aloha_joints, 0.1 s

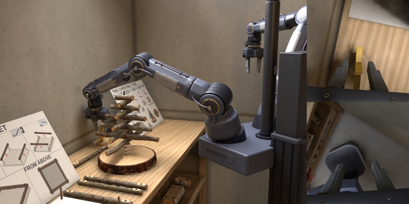R joints -8 -7 -12 103 -22 83 18, 332 -331 341, 0 0 -100, -34 -94 0, 50. L joints 25 57 -10 47 12 62 -84, 624 451 83, 23 -25 -94, -74 -67 0, 34. Torso joints 537. Base. Camera -842 1065 535, 83 -53 -20, -54 -84 -2
[0.443, 0.992, -0.171, 0.828, 0.207, 1.088, -1.466, 0.31, -0.142, -0.120, -0.215, 1.789, -0.378, 1.450, 0.317, 0.46, 0.537, 0.000, 0.000, 0.000]

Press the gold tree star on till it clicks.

[0.457, 1.028, -0.164, 0.828, 0.210, 1.052, -1.478, 0.00, -0.142, -0.121, -0.216, 1.790, -0.378, 1.449, 0.317, 0.46, 0.537, 0.000, 0.000, 0.000]
